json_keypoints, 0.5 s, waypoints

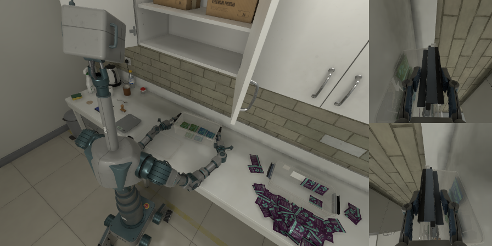R 704 -403 92, 92 40 0, 0 0 -100, 42. L 717 -5 92, 91 -42 1, -1 -1 100, 42. Base. Camera -357 -491 1120, 70 26 -67, 41 -91 7
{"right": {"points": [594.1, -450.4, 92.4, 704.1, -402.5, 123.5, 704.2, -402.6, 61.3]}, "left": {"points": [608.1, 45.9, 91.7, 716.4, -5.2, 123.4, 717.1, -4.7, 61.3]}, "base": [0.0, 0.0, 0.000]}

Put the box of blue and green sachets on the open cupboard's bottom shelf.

{"right": {"points": [572.9, -427.7, 152.9, 682.8, -379.2, 178.6, 682.6, -379.3, 126.2]}, "left": {"points": [591.0, 60.6, 152.0, 699.3, 9.0, 178.5, 699.6, 9.4, 126.2]}, "base": [0.1, 0.6, 0.000]}
